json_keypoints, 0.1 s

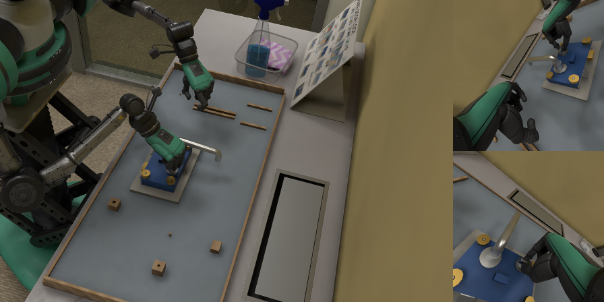R 456 -42 832, 0 0 -100, 100 -8 0, 0, tips 15 36 124, 16 53 125, 6 45 63, -10 43 56, -22 41 51. L 440 191 861, -1 0 -100, -82 58 1, 24, tips 16 -20 107, 17 -74 107, 6 -44 74, -10 -40 66, -22 -39 59. Base. Camera 766 -883 1838, -13 68 -72, 96 27 8
{"right": {"points": [455.5, -42.2, 952.3, 445.9, -40.8, 832.2, 465.8, -42.5, 832.3], "thumb": [15.3, 35.6, 123.8], "index": [16.4, 53.5, 125.5], "middle": [6.2, 45.0, 63.1], "ring": [-10.0, 43.3, 55.7], "little": [-21.7, 41.4, 51.0]}, "left": {"points": [441.2, 191.4, 980.8, 421.7, 203.7, 861.0, 457.6, 178.3, 860.6], "thumb": [16.2, -19.7, 106.9], "index": [16.8, -73.8, 107.5], "middle": [6.2, -43.7, 74.4], "ring": [-10.2, -40.0, 66.3], "little": [-21.7, -38.9, 59.4]}, "base": [0.0, 0.0, 0.000]}

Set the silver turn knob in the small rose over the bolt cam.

{"right": {"points": [455.5, -42.2, 952.2, 444.8, -40.7, 832.2, 466.9, -42.5, 832.3], "thumb": [15.2, 32.7, 123.9], "index": [16.6, 56.5, 125.8], "middle": [6.2, 44.5, 63.0], "ring": [-10.4, 42.8, 55.8], "little": [-21.3, 41.3, 51.0]}, "left": {"points": [441.2, 191.3, 980.8, 421.4, 203.8, 861.0, 457.8, 178.1, 860.6], "thumb": [16.3, -19.7, 106.9], "middle": [6.2, -43.7, 74.5], "ring": [-10.2, -39.9, 66.3], "little": [-21.4, -38.9, 59.0]}, "base": [0.1, 0.1, 0.000]}
